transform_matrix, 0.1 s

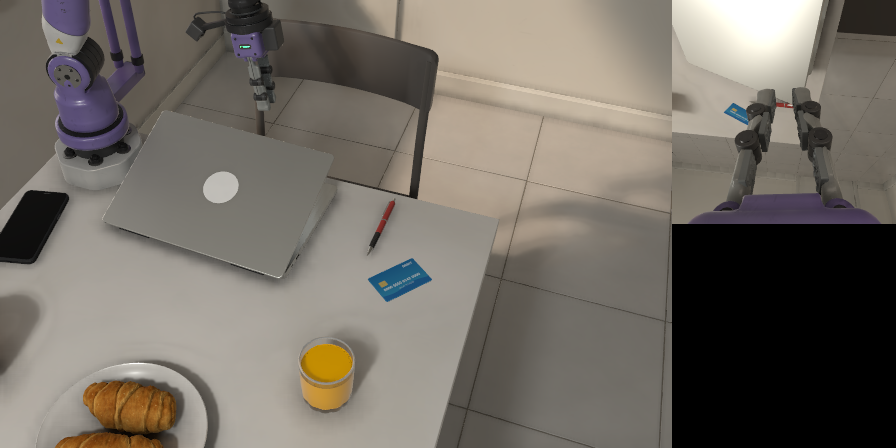R 316 35 194, 19 -9 -98, -8 99 -11, 17. Camera 734 -826 866, -23 67 -71, 94 34 1
matrix: -0.979 -0.077 0.188 0.316 -0.096 0.991 -0.092 0.035 -0.179 -0.108 -0.978 0.194; gripper: 0.017

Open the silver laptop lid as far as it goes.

matrix: -0.962 -0.091 0.258 0.335 -0.148 0.966 -0.210 0.057 -0.230 -0.240 -0.943 0.166; gripper: 0.000
